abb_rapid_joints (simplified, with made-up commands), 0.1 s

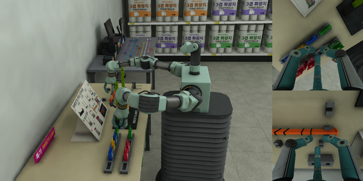R joints 94 29 -107 40 130 -91 -26, 682 -346 75, 11 0 -99, 45 89 5, 32, tips 0 -24 147, 20 12 147, -21 12 146. L joints 124 52 -125 118 -103 74 -54, 468 252 146, 18 -11 -98, -6 -99 10, 16, tips 0 16 147, 14 -8 146, -14 -8 146. Torso joints 263. Base. Camera 117 1583 1052, 16 -89 -44, -99 -16 -3
T_ROB_R: MoveAbsJ [93.7,28.5,-107.1,39.9,129.9,-91.2,-26.1], v10, fine, tool0;
T_ROB_R: g_MoveTo 31.6;
T_ROB_R: Set_thumb [0.0,-24.1,146.9];
T_ROB_R: Set_index [20.5,11.7,146.6];
T_ROB_R: Set_middle [-20.7,11.5,146.4];
T_ROB_L: MoveAbsJ [123.6,52.2,-125.4,118.4,-102.9,74.4,-53.6], v10, fine, tool0;
T_ROB_L: g_MoveTo 15.9;
T_ROB_L: Set_thumb [0.0,15.9,146.6];
T_ROB_L: Set_index [13.8,-8.2,146.2];
T_ROB_L: Set_middle [-13.5,-8.3,146.4];
Set_torso [263.5];
Set_base [0.0,0.0,0.0];

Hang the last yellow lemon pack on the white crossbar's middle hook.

T_ROB_R: g_MoveTo 32.1;
T_ROB_R: Set_thumb [0.0,-24.4,147.0];
T_ROB_R: Set_index [20.7,11.9,146.7];
T_ROB_R: Set_middle [-21.0,11.6,146.5];
T_ROB_L: MoveAbsJ [120.3,55.2,-126.1,103.9,-92.3,79.0,-71.2], v600, fine, tool0;
T_ROB_L: g_MoveTo 16.0;
T_ROB_L: Set_thumb [0.0,15.8,146.6];
T_ROB_L: Set_index [13.9,-8.2,146.2];
T_ROB_L: Set_middle [-13.4,-8.3,146.4];
Set_base [0.0,0.1,0.0];
